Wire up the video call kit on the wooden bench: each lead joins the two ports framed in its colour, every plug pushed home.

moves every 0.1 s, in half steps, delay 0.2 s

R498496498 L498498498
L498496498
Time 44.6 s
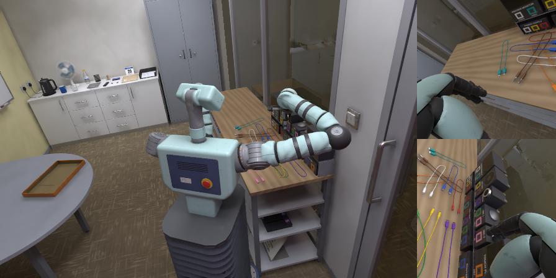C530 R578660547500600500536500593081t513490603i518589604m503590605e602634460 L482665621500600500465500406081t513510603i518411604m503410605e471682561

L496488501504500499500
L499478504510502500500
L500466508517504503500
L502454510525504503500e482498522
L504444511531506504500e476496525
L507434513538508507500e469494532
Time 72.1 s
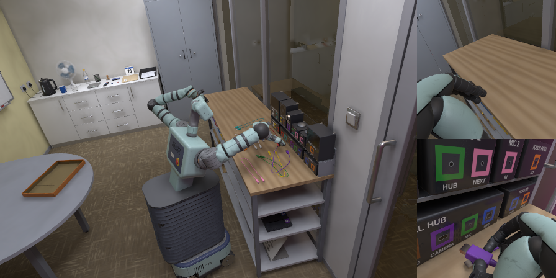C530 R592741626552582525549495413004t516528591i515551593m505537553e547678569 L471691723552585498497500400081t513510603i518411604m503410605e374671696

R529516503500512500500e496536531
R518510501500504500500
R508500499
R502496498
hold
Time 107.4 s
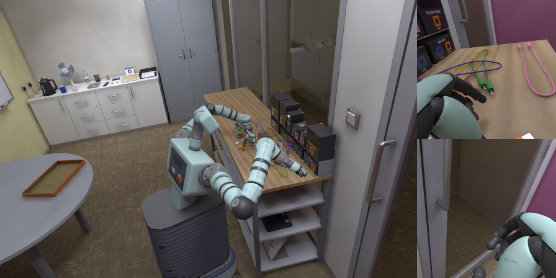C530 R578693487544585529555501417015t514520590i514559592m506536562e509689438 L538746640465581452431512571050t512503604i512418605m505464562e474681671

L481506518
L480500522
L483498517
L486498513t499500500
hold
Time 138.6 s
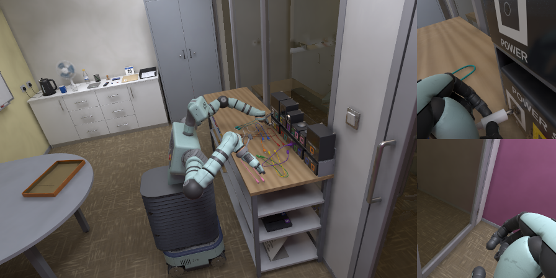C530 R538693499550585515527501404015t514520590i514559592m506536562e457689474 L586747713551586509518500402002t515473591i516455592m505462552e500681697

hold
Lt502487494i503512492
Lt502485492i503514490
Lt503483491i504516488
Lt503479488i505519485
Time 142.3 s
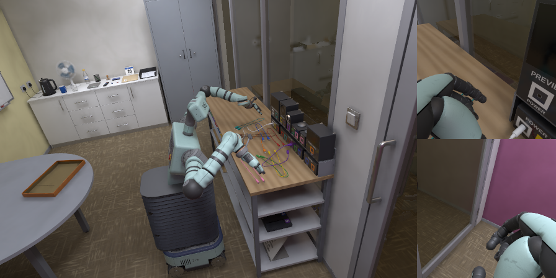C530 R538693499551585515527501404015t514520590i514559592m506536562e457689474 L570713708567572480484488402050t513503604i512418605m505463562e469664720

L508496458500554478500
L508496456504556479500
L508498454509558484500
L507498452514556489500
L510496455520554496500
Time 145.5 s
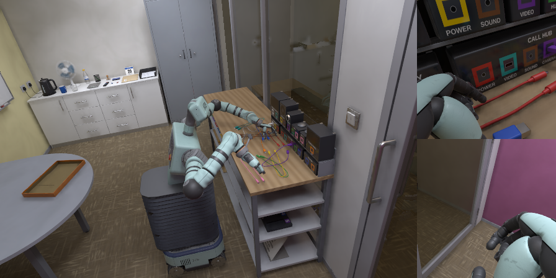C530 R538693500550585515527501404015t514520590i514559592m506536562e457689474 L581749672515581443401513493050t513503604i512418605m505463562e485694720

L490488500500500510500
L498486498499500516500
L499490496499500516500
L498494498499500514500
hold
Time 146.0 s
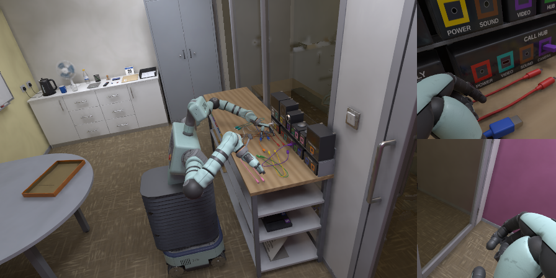C530 R538693499550585515527501404015t514520590i514559592m506536562e457689474 L577748672509581443400506493050t513503604i512418605m505463562e484691720

L498496500
hold
hold
Lt500497497i500505494
L498498498t500492492i500511487
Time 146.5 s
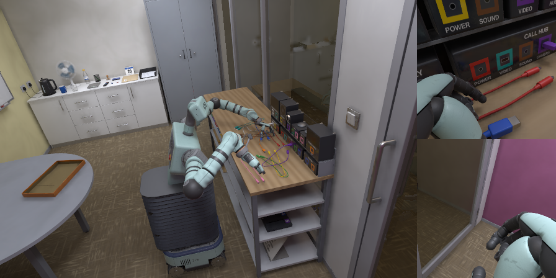C530 R538693500550585515527501404015t514520590i514559592m506536562e457689474 L577747672504582442400500493050t513503604i512418605m505463562e485690719

Lt500488487i501511487
Lt500489489i501509492
Lt500490493i501510497
Lt500491497i500507499
Lt500494499i500505500
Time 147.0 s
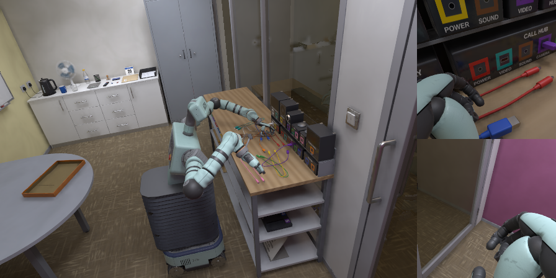C530 R538693499550585515527501404015t514520590i514559592m506536562e457689474 L577748672504582442400500493028t513489592i513433592m505463562e485690719

Li500503500
Lt500499500
hold
Lt501499500
Lt501496499i501505498
Lt500499500i500501500
L496498501t500496499i500504499
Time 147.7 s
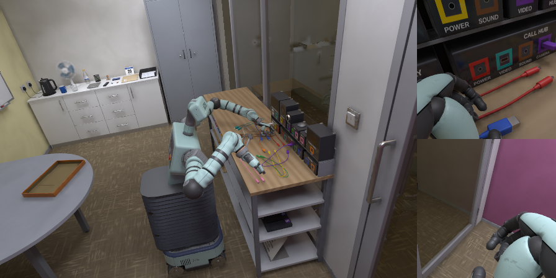C530 R538693499550585515527501404015t514520590i514559592m506536562e457689474 L577748672504582442400500493017t513482590i514441592m505463562e485690719

L498500498t500500501i500498501
hold
hold
L496498499t500501500
L496500499
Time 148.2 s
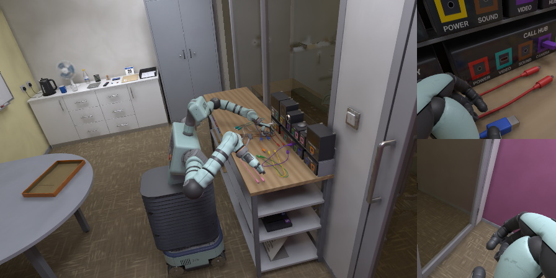C530 R538693499550585515527501404015t514520590i514559592m506536562e457689474 L577748671504582442400500493014t514479591i514442591m505463562e485691719

hold
L498500498
hold
L498502498
L497506496
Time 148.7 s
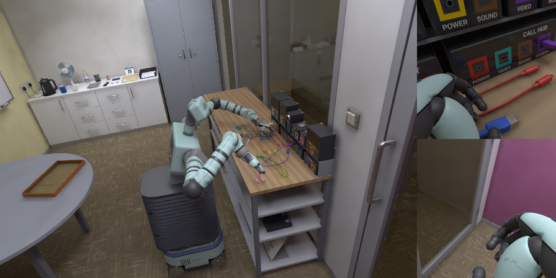C530 R538693499550585515527501404015t514520590i514559592m506536562e457689474 L577748671504582442400500493015t514480591i514442591m505463562e485691719

L497514494
L497520496
L498518498
L498510498
L498504498
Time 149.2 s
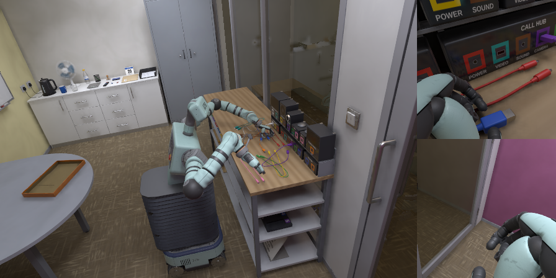C530 R538693499550585515527501404015t514520590i514559592m506536562e457689474 L577752670504582442400500493015t514480591i514442591m505463562e486693719

hold
L498498500500502500500
Li499500500m500501501
hold
hold
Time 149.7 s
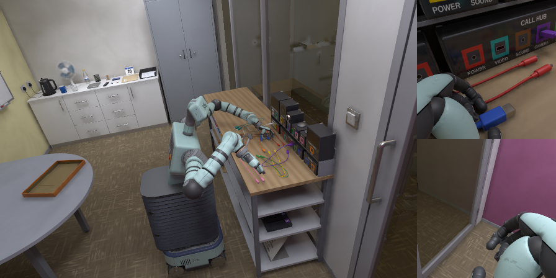C530 R538693499550585515527501404015t514520590i514559592m506536562e457689474 L577754670504582442400500493015t514480591i514441591m505463562e487694719

hold
hold
Lt500495500i500505500
Lm500499500
Li501505500
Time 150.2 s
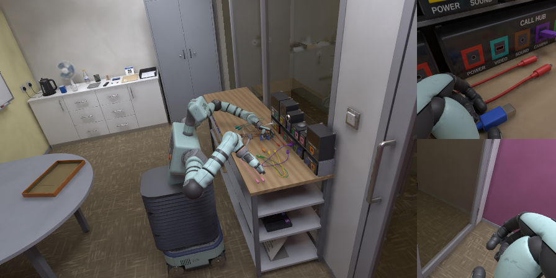C530 R538693499550585515527501404015t514520590i514559592m506536562e457689474 L577754670504582442400500494015t514480591i514442591m505464563e487694719

L496500499i500505500
Lt500498500i500505500
Lt500503500i501505500
Li501505500
Lt500501499i500501499
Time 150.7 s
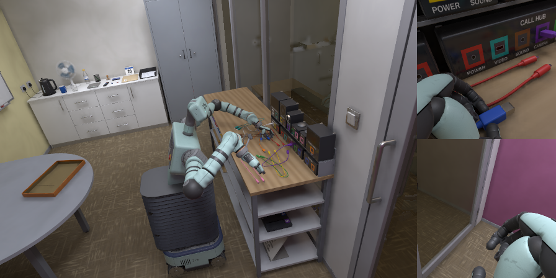C530 R538693499550585515527501404015t514520590i514559592m506536562e457689474 L577754670504582442400500494007t514475591i515448592m505463563e487694719

Lt501486494i502512492m500500498
Lt503474486i505521483m500500497
Lt505469478i507526476
Lt505469477i506526475m500500497
Lt505469476i507527474
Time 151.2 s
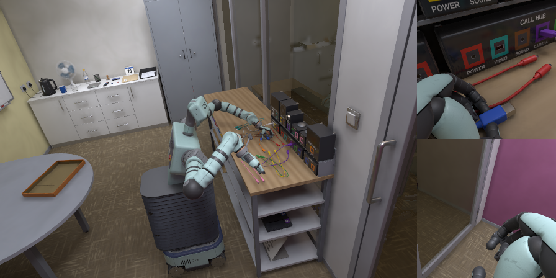C530 R538693499550585515527501404015t514520590i514559592m506536562e457689474 L577754670504582442400500494005t515474590i516451591m505463561e487694719

Lt505469475i507528473m500500497
Lt506469474i508529472
hold
Li508530471m500500498
hold
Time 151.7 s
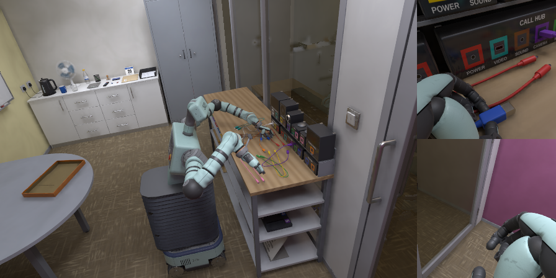C530 R538693499550585515527501404015t514520590i514559592m506536562e457689474 L577754670504582442400500494004t514472591i515449592m505463557e487694719

hold
L500490500t506469473m500500498
L498480502
L498466509
L496454513
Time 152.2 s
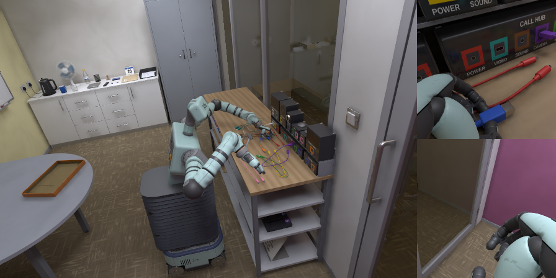C530 R539693499550585515527501404015t514520590i514559592m506536562e457689474 L577753670504582442400500494003t514471591i515448592m505463554e487694719

L495450515
L497452515
L498470511
hold
L498496500
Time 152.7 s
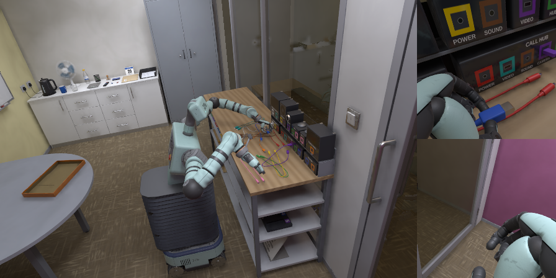C530 R538693499551585515527501404015t514520590i514559592m506536562e457689474 L577742674504582442400500494003t514470591i515448593m505463554e483689720

hold
L494496501500498498500
L478494510496488489500
L461490518492478481500
Re504496501 L456490516492478479500e471426497
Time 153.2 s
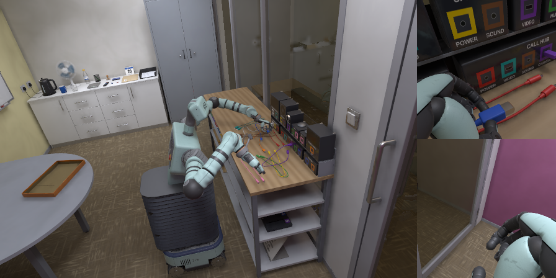C530 R539693499550585515527501404015t514520590i514559592m506536562e457689474 L576742674506581442400502492003t514470591i515448593m505463554e483689721

L454490505488486482500e490406469
L457488510490486481500e492422469
L462492524495482483500e479464496
L448494536495492485500i509532469m500499499e441522546
L429492544493508485500e408564574
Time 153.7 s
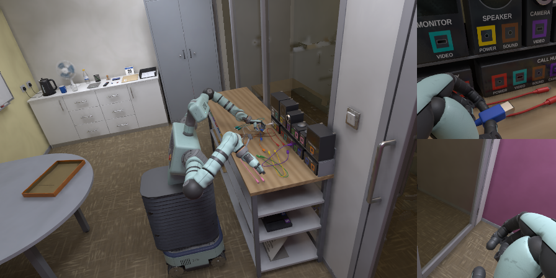C530 R539693499550585515527501404015t514520590i514559592m506536562e457689474 L566739678532572439405519474003t514470591i515448593m505463554e475670719

L438490536492518491500e418566560
L464492527498516498500e449546534
L481498520500514502500e480518512
L485500515501516504500e500494498
L480500512501518506500
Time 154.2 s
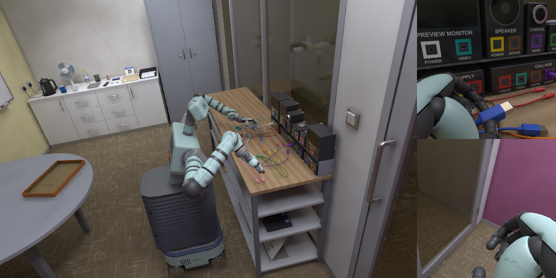C530 R538693500551585515527500404015t514520590i514559592m506536562e457688474 L553737687532567433405526480003t514470591i515448593m505462553e456680732

L478498514499516504500
L479498518499518504500
L465496529500532508500e507492495
L449496540502548510500e504506501
L442502550504554511500e513514502
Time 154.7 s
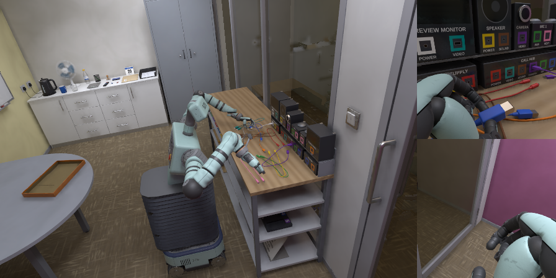C530 R538693500550585515527501404015t514520590i514559592m506536562e457688474 L547737691517567428402522498003t514470591i515448593m505462553e456676731

L443504554506552511500e518518501
L445508553510550508500e523524502
L447508553511550504500e524522499
L447508553511548502500e532518496
L447510551510548500500e537512491
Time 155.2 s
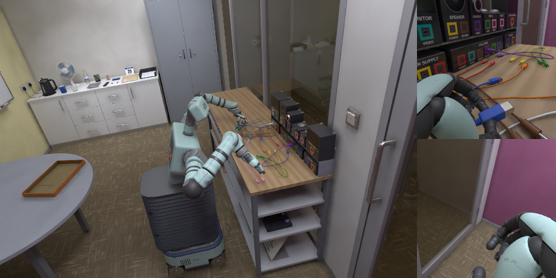C530 R539693500550585515527501404015t514520590i514559592m506536562e457688474 L531740706476572435411512545003t514470591i515447593m505462553e457680732

L447510551512550498500e535512491
L448510550512550498500
L447510551510550498500
L448510550509548496500
L455516543509544496500e514518501
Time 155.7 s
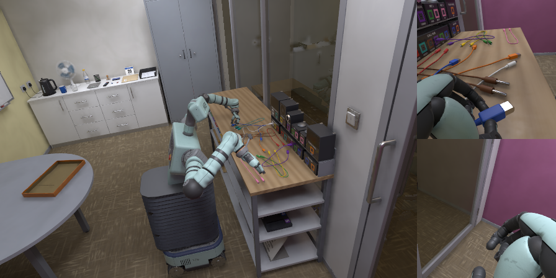C530 R538693500550585515527501404015t514520590i514559592m506536562e457689474 L515744721451578460441504581003t514470591i515447593m505462553e464683730

L462524534507536497500
L477528521504520497500
L491528506500508498500
L498522498
L500512498
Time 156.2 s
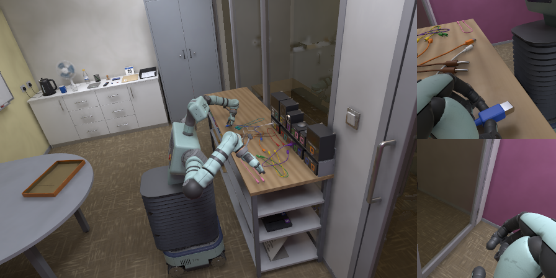C530 R538693500550585515527500404015t514520590i514559592m506536562e457688474 L506750731444581481467500595003t514470591i515447593m505462553e466687730

L498504498
hold
hold
hold
hold
hold
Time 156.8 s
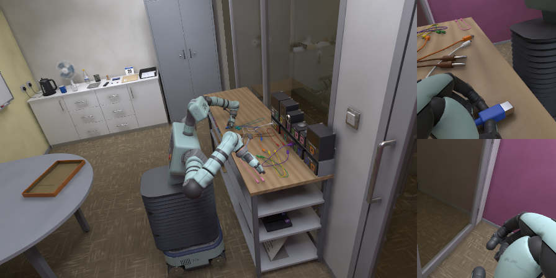C530 R538693500550585515527500404015t514520590i514559592m506536562e457688474 L506753732445581481469500595003t514470591i515447593m505462553e467689730

L499498496
hold
hold
L498496498
hold
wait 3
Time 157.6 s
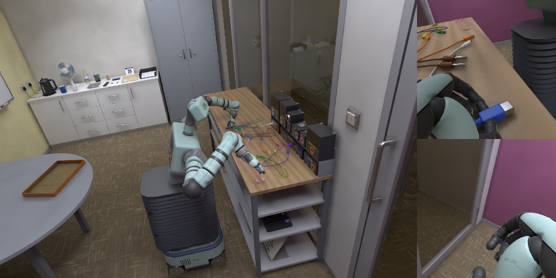C530 R538693500550585515527500404015t514520590i514559592m506536562e457688474 L506754731445581481468500595003t514470591i515447593m505462553e467689730

Lt504477483i506527480
Lt501492496i502510496
L498496498t500501500i500499500
Li499498500
Lt500502500i499497500
Lt500502500i499497500
Lt500508500i499494499m500501502
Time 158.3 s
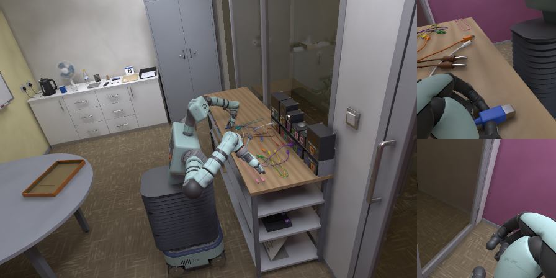C530 R538693500550585515527500404015t514520590i514559592m506536562e457688474 L506753731445581481468500595005t514472591i515446593m505462553e467689730

Lt500508500i499494499m500501505
Li500498499m500502506
Lm500501506
Lm500500505
L498494498
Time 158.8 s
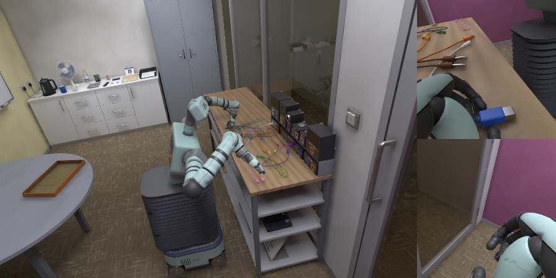C530 R538693500550585515527500404015t514520590i514559592m506536562e457688474 L506753731445581481468500595015t514480591i514440592m505464558e467689730

hold
L498492500
L498488500
L498476498
L500464498
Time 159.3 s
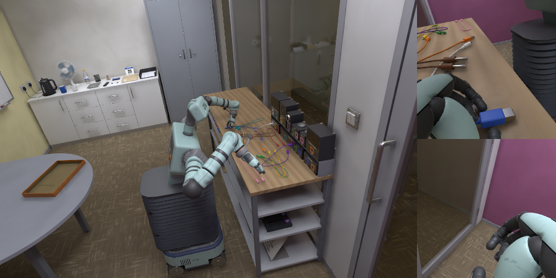C530 R538693500550585515527500404015t514520590i514559592m506536562e457688474 L506752731445581481468500595016t514480591i514441592m505463562e467689730

L504450501
L511438502500494500500
L517426495500478500500
L523424481500466502500
L539446458498462502500
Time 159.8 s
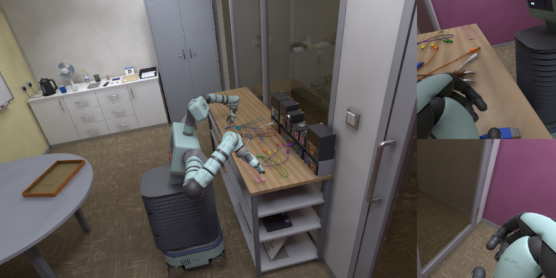C530 R538693500550585515527500404015t514520590i514559592m506536562e457688474 L508740731446581479464500593016t514480591i514441592m505463562e466685730

L558474440496464501500
L567490432496466501500
L568496430498468500500e518488488
L566498430498468500500
L566498430498468498500
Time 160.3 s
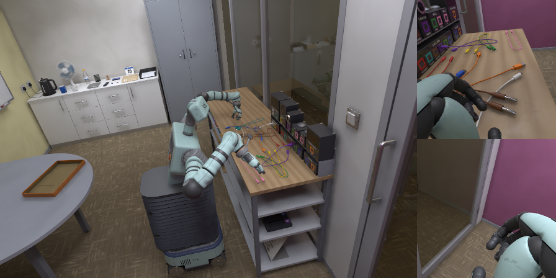C530 R538693500550585515527500404015t514520590i514559592m506536562e457688474 L523730717454580461436501576016t514480591i514441592m505463562e463680730

L566498430500468498500
L566500430502468498500
L568500430502468498500
L566500430502468498500
L566502430502468500500
